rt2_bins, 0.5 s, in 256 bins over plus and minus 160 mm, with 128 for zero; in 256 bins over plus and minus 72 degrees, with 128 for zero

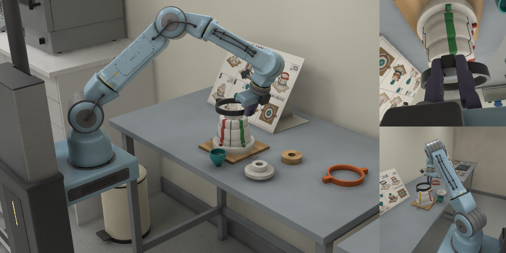R 501 -328 1019, 0 37 -93, -100 1 0, 15. Base. Camera -694 -1514 1714, 56 72 -41, 78 -63 -4

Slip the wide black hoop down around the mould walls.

0 128 130 119 129 128 129 255 128 128 128
